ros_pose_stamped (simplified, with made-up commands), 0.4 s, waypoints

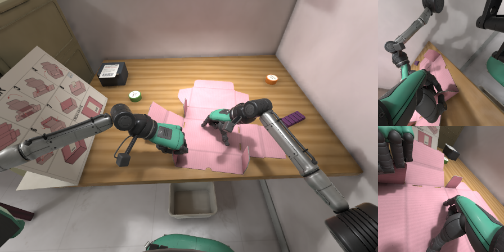R 516 -21 10, -7 8 -99, 63 78 1, 79, tips 14 -18 120, 15 108 123, 6 44 74, -10 40 66, -21 39 60. L 392 104 45, 18 -5 -98, -5 100 -5, 0, tips 18 -36 105, 20 -50 105, 6 -45 72, -10 -40 63, -21 -40 56. Base. Head 8 45. Camera 116 12 528, 63 10 -77, 15 -99 -1
right_pose: {position: {x: 0.5165, y: -0.0207, z: 0.0105}, orientation: {x: -0.332, y: -0.942, z: -0.024, w: 0.046}}
right_gripper: {position: 0.0786}
right_thumb: {thumb_x: 0.0145, thumb_y: -0.0179, thumb_z: 0.1199}
right_index: {index_x: 0.0151, index_y: 0.1077, index_z: 0.1228}
right_middle: {middle_x: 0.0063, middle_y: 0.0436, middle_z: 0.0741}
right_ring: {ring_x: -0.0097, ring_y: 0.0400, ring_z: 0.0660}
right_little: {little_x: -0.0214, little_y: 0.0388, little_z: 0.0596}
left_pose: {position: {x: 0.3919, y: 0.1042, z: 0.0449}, orientation: {x: -0.026, y: 0.995, z: -0.025, w: 0.092}}
left_gripper: {position: 0.0000}
left_thumb: {thumb_x: 0.0177, thumb_y: -0.0356, thumb_z: 0.1051}
left_index: {index_x: 0.0197, index_y: -0.0501, index_z: 0.1052}
left_middle: {middle_x: 0.0062, middle_y: -0.0447, middle_z: 0.0719}
left_ring: {ring_x: -0.0098, ring_y: -0.0403, ring_z: 0.0626}
left_little: {little_x: -0.0209, little_y: -0.0395, little_z: 0.0564}
base: {forward: 0.0000, left: 0.0000, turn_left: 0.000}
head: {pan: 0.148, tilt: 0.788}

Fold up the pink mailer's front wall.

right_pose: {position: {x: 0.5151, y: -0.0228, z: -0.0008}, orientation: {x: -0.333, y: -0.941, z: -0.018, w: 0.050}}
right_gripper: {position: 0.0760}
right_thumb: {thumb_x: 0.0126, thumb_y: -0.0158, thumb_z: 0.1209}
right_index: {index_x: 0.0152, index_y: 0.1098, index_z: 0.1218}
right_middle: {middle_x: 0.0063, middle_y: 0.0436, middle_z: 0.0742}
right_ring: {ring_x: -0.0097, ring_y: 0.0400, ring_z: 0.0662}
right_little: {little_x: -0.0212, little_y: 0.0387, little_z: 0.0599}
left_pose: {position: {x: 0.4075, y: 0.1037, z: 0.0550}, orientation: {x: -0.026, y: 0.998, z: -0.023, w: 0.053}}
left_thumb: {thumb_x: 0.0207, thumb_y: -0.0566, thumb_z: 0.0921}
left_index: {index_x: 0.0237, index_y: -0.0331, index_z: 0.0932}
left_middle: {middle_x: 0.0063, middle_y: -0.0451, middle_z: 0.0671}
left_ring: {ring_x: -0.0098, ring_y: -0.0403, ring_z: 0.0585}
left_little: {little_x: -0.0209, little_y: -0.0401, little_z: 0.0534}
head: {pan: 0.146, tilt: 0.787}
